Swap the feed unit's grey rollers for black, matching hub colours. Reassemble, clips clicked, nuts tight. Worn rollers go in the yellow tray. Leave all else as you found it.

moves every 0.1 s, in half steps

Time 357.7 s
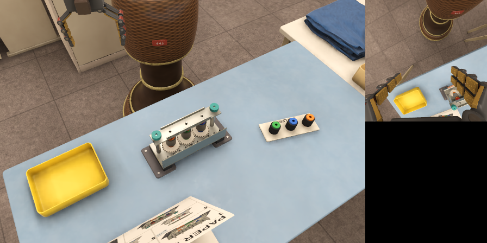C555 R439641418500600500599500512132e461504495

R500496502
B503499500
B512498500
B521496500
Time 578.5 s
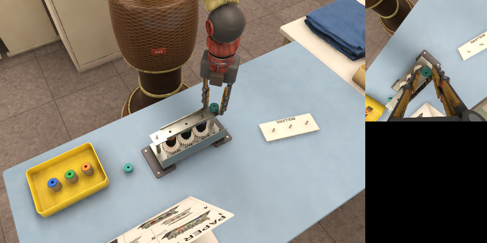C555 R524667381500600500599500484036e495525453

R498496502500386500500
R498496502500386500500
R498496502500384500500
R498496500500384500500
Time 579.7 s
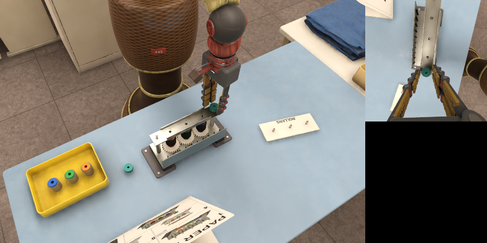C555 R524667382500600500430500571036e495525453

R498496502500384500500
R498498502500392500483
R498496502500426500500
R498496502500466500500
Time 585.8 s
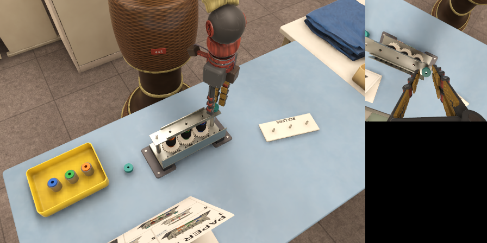C555 R524667381500600500544500590036e495525453

R498496502500388500500
R498496502500388500500
R498498502498386500500
R498496502498386500500
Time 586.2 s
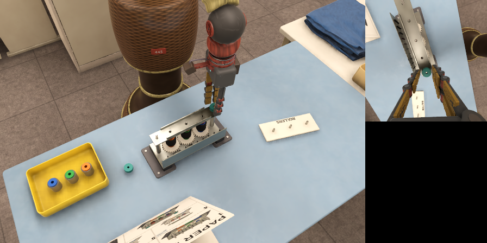C555 R524667381500600500465500594036e495525453

R498496504500388500500
R500496502500394500483
R498498502500428500500
R498496502500466500500
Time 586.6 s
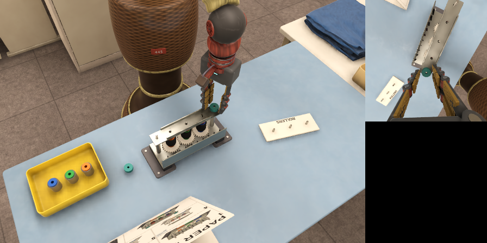C555 R524667381500600500417500556036e495525453

R498496502500490500500
R498496502
hold
hold
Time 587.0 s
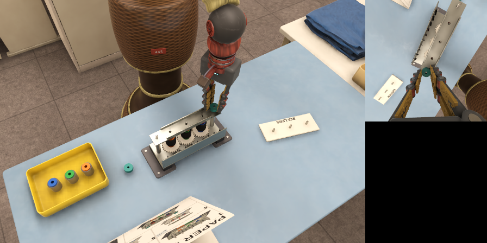C555 R524667381500600500416500554025e495525453

hold
R498496502500500500492
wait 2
R498496502500546500500
R498496502500592500500
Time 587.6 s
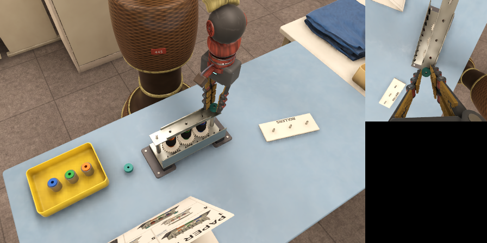C555 R524667381500600500429500570024e495525453

R498496502500612500500
R498496502500614500500
R498496502498614500500
R496496502498614500500
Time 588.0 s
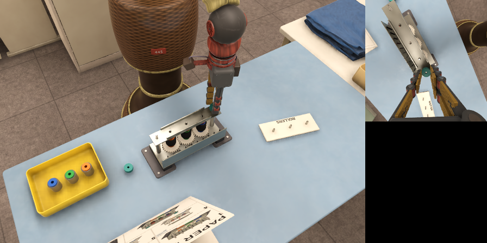C555 R524667381499600500503500600024e495525453

R496496502500614498500
R496496502500614498500
R496496502500614500500
R496496502500614500504
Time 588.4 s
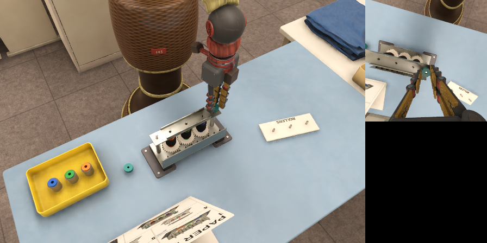C555 R524667381500600500575500566024e495525453

R496496502500614500500
R496496502500614500500
R496496502500614500500
R498496502500614500500
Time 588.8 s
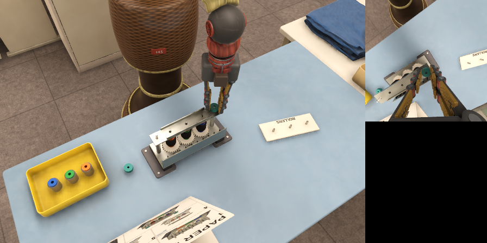C555 R524667381500600500599500490024e495525453

R498496502500614500500
R498496504500614500500
R498496504500614500500
R498496504500614500500
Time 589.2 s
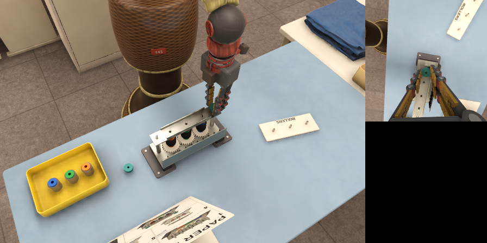C555 R524667381500600500560500420024e495525453

R498496502500616500500
R498496502500616500500
R498496502498616500500
R498496502498616500500
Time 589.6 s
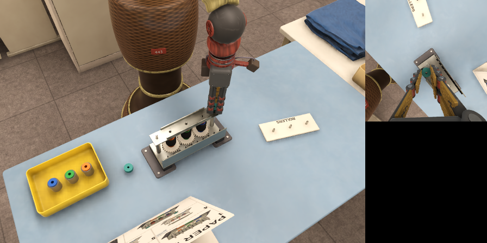C555 R524667382500600500482500402025e495525453

R498498502500616500500
R496496504502608500500
R496496504502570500500
R496496506500530500500
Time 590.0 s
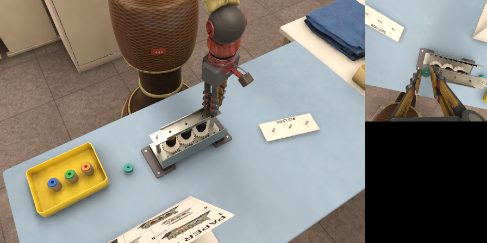C555 R524667381500600500430500429025e495525453

R498496504500508500490
hold
hold
hold
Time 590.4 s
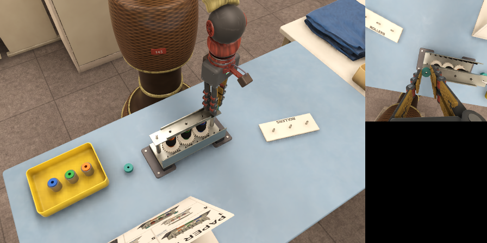C555 R524667382500600500428500430024e495525453

hold
hold
hold
R498496502500500500515
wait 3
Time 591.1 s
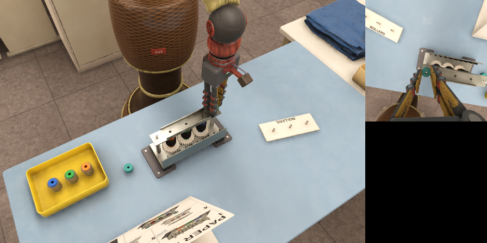C555 R524667382500600500428500430027e495525453

hold
hold
hold
hold
R496488502500496500500
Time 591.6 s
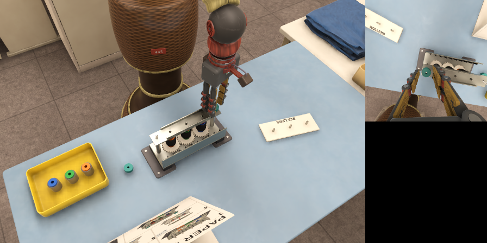C555 R524667382500600500428500430039e495525453

R496470502500492500500
R486460495500478500500
R467462486500460500500
R443476473500444500500
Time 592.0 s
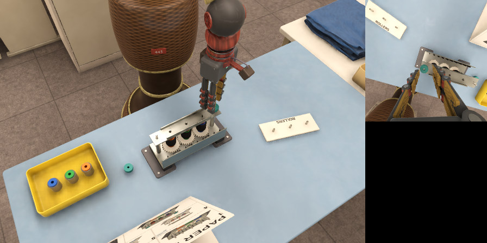C555 R521661380499600500441500420039e493522455

R422488460500434500500
R410496451500430500500
R406498449500428500500
R406496449500426500500
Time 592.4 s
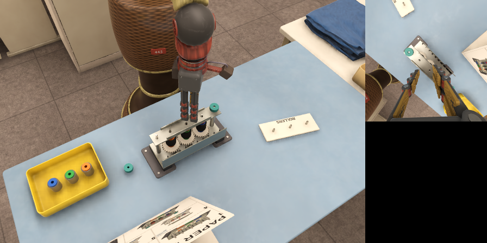C555 R504660370500600500486500401039e485524450

R406496453500424500500
R406496453498426502500
R404496451498426502500
R406500451498424502500
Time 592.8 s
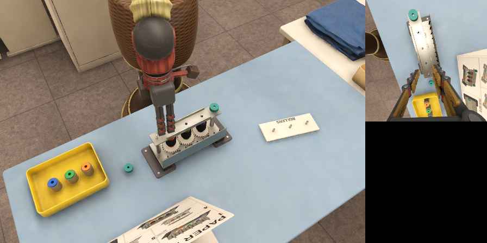C555 R485660360500600500539500408039e477527444

R406506449500420502500
R410520453500414502500
R418538458498408502500
R434560467498404500500
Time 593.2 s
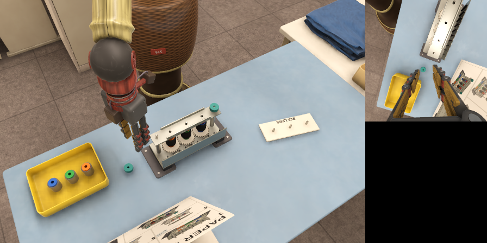C555 R466665349500600501585500447039e468534436

R453580476498404500500
R473588487498412502500
R488584495498428502500
R498564500498448502500
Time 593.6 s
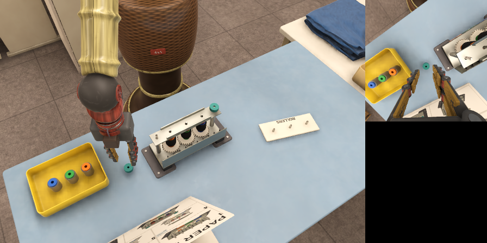C555 R459682345501600501600499506039e464546427

R502542504498468502500
R502522504498482500500
R502510504
hold
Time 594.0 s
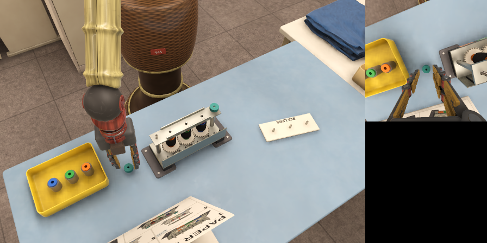C555 R459689346500600500597500522039e464550425

hold
hold
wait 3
R502496502
hold
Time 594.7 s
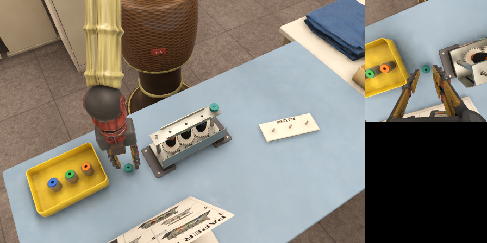C555 R459689346500600500598500522039e464550425

hold
hold
R500510502
R500524502
R500530502
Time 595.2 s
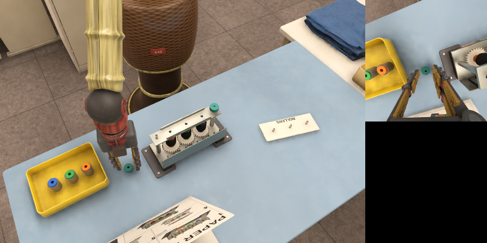C555 R459693346500600501598500522039e464552424

R500522500498500502480
R500512502
R500502502500500500500
hold
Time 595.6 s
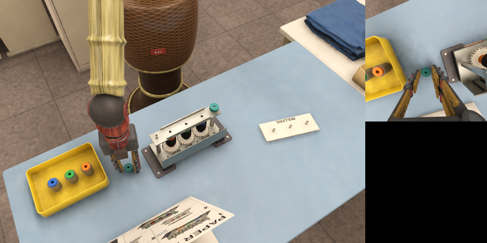C555 R459696345500600500598500522030e464554423

hold
R500498502
hold
R500498504500500500491
hold
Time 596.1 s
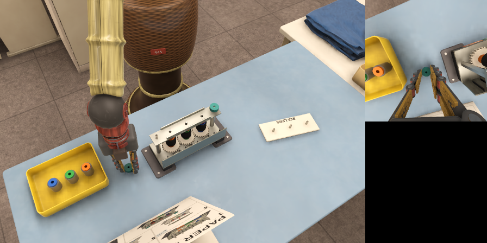C555 R459695345500600500598500522025e464554423

hold
R500480502
R500458502500496500500
R500432500498472500500
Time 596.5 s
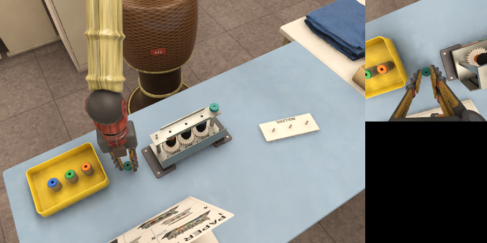C555 R459691345500600500597500525025e464552424

R500420504500444500500
R502416504500420500500
R504420504502406500500
R510426504502400500500
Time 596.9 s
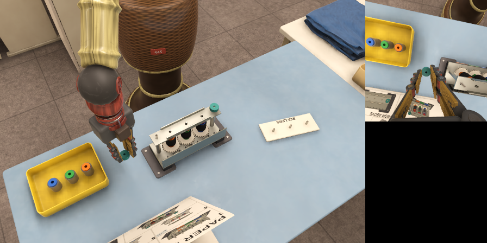C555 R460674346500600500566500575025e465542430

R516432507500398500500
R523440513500398500500
R529448519500398502500
R537458522500398502500
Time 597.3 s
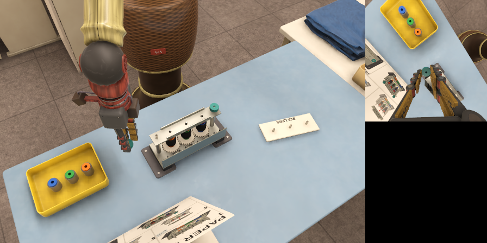C555 R465663348500600499499501600025e467534436

R545466524500396500500
R551472527502396500500
R555480531502398500500
R557492531500402500500
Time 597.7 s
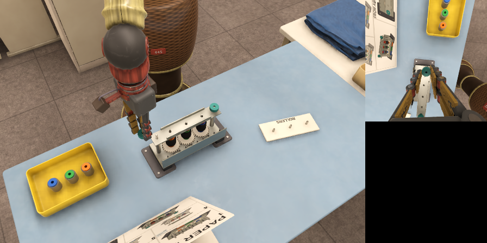C555 R476658354500600500431500573025e472529441

R553504531500408500500
R535512520500428500500
R515520511502450498500
R502516504502474498500
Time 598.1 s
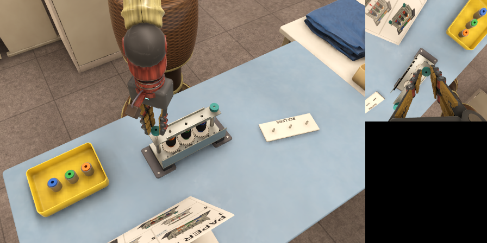C555 R482662357500600500406500534025e476529442

hold
hold
hold
hold
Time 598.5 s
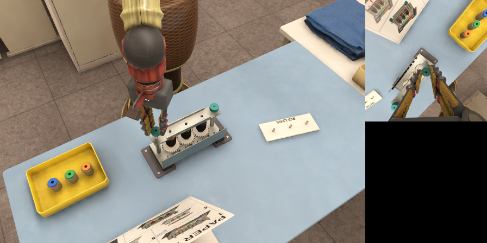C555 R482662357500600500405500532025e476529442

hold
R496498500
hold
hold
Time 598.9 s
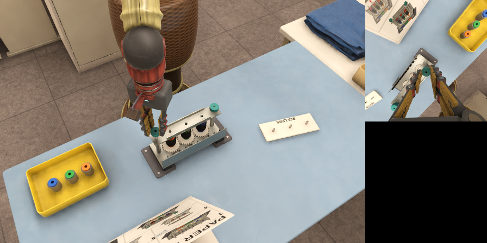C555 R482662357500600500405500533025e476529441

hold
R500498504
R500502504
R498504504
R498502502
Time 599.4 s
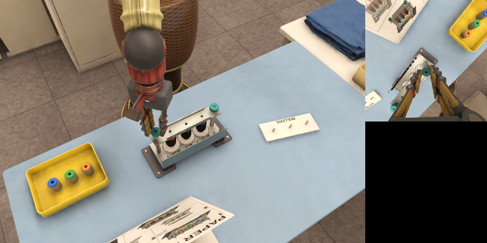C555 R482663357500600500405500533025e476530441

R498502502
R498502502
R498502504
hold
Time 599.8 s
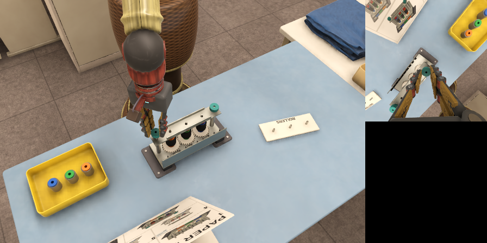C555 R482664357500600500405500533025e476530441

hold
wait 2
R500502502
R500508502
R498510502
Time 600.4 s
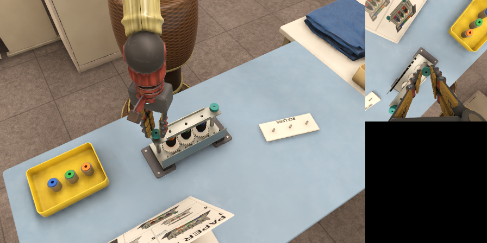C555 R482666358500600501405500533025e476531440

R498506500498506500500
R498502502498546500500
R498500502498588500500
R498500500500612500500
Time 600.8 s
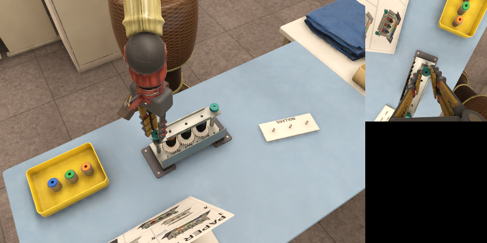C555 R482666357500600500426500568025e476531440

R498500500500616498500
R498500500500618498500
R498500500500618500500
R498500502500616500500
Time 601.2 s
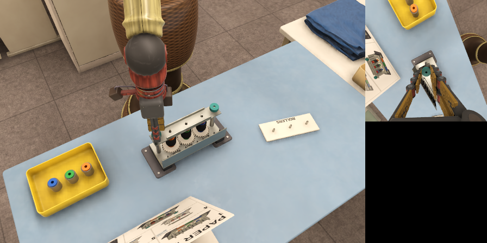C555 R482666357499600500502500600025e476531440

R496500502500616500500
R496500502500616498500
R496500502498618500500
R496500502498618500500
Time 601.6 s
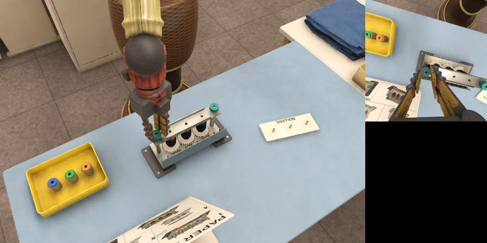C555 R482666357500600500575500566025e476531440

R496500502500616500500
R496500502500616500500
R496500502500616500500
R498500504498618500500
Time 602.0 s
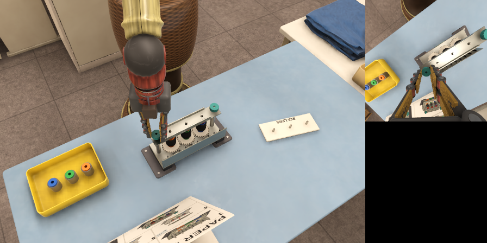C555 R482667357500600501599500489025e476532439

R498500504498618500500
R498500504500616498500
R498500504500616498500
R498500504500616500500
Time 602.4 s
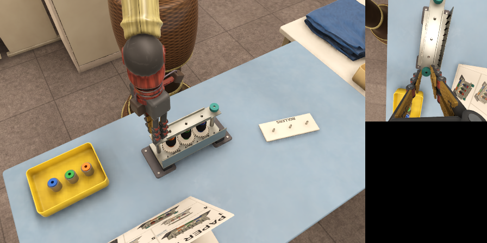C555 R482667357500600501558501418025e476532439

R498500504498618500500
R498500504498618500500
R498500504500616500500
R500498504500616500500
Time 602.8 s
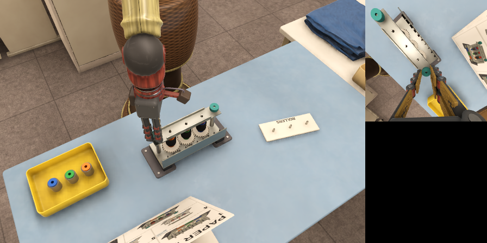C555 R482667357500600501478501402025e476531440

R500498504498616500500
R500498502498616500500
R500500502498610500511
R498498502498574500500
